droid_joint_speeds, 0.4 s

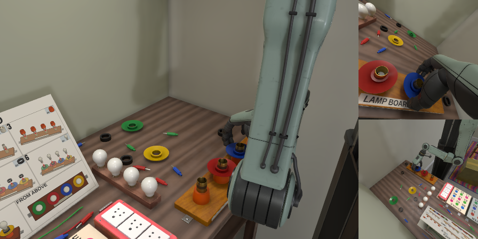R joints 96 -20 123 32 -84 -58, 167 -297 921, 1 -1 -100, 81 -59 2, 83, tips 19 5 149, 31 107 150, 8 108 150, -14 52 68. Torso joints 787. Base. Camera 104 496 1447, 28 -83 -48, -95 -33 1

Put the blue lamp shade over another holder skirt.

[-0.15, 0.00, 0.16, -0.06, -0.07, 0.21, 0.19, 0.000, -0.018, 0.000, 0.000, 0.017, 0.000, 0.000, 0.016, 0.001, 0.000, -0.003, 0.007, 0.000, 0.000, 0.000, 0.000]
